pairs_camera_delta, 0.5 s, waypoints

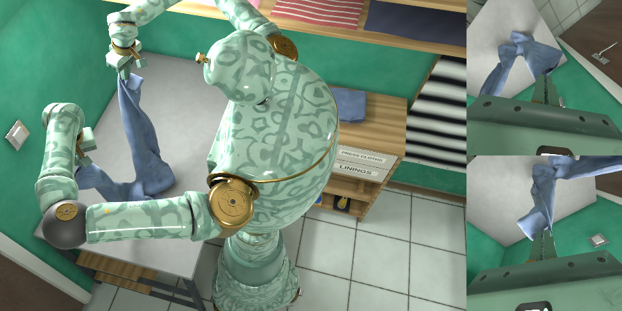R -351 -264 1248, -20 47 86, -52 69 -51, 3. L -438 14 1080, -18 47 86, -90 28 -34, 3. Base. Camera 1501, -2 -54 -84

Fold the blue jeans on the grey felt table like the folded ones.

R: position x=-54 y=+10 z=+51 rotation rx=+1.2 ry=-4.5 rz=+2.8 grip=-3 | L: position x=-56 y=+16 z=+48 rotation rx=+1.3 ry=-4.2 rz=+2.8 grip=-3 | base forward=+0 left=+0 turn_left=+0.0
